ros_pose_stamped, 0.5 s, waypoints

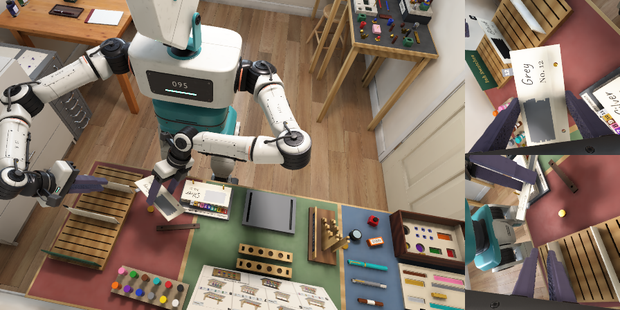R 424 -213 203, -45 39 -80, 67 -44 -60, 17. L 408 -26 158, 37 -33 -87, -73 47 -49, 79. Base. Camera 743 226 1032, -53 -4 -85, -16 99 5
right_pose: {position: {x: 0.4238, y: -0.2126, z: 0.2034}, orientation: {x: -0.840, y: -0.441, z: 0.115, w: 0.295}}
right_gripper: {position: 0.0169}
left_pose: {position: {x: 0.4081, y: -0.0263, z: 0.1577}, orientation: {x: -0.452, y: 0.854, z: -0.242, w: 0.089}}
left_gripper: {position: 0.0788}
base: {forward: 0.0000, left: 0.0000, turn_left: 0.000}

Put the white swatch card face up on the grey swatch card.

right_pose: {position: {x: 0.3792, y: -0.2839, z: 0.1494}, orientation: {x: -0.777, y: -0.620, z: 0.041, w: 0.099}}
right_gripper: {position: 0.0104}
left_pose: {position: {x: 0.3500, y: 0.0716, z: 0.1203}, orientation: {x: -0.639, y: 0.765, z: -0.072, w: 0.026}}
left_gripper: {position: 0.0688}
base: {forward: 0.0000, left: 0.0001, turn_left: 0.000}
